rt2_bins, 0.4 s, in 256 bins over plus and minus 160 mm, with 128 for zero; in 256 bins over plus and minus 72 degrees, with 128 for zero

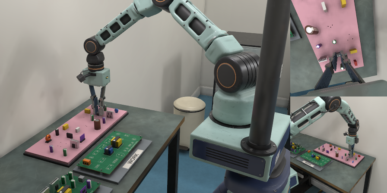R 615 -55 25, 1 0 -100, 99 14 0, 14. Base. Camera -236 931 630, 49 -78 -39, -85 -53 0

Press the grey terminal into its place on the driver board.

0 127 128 133 128 128 128 255 128 128 128
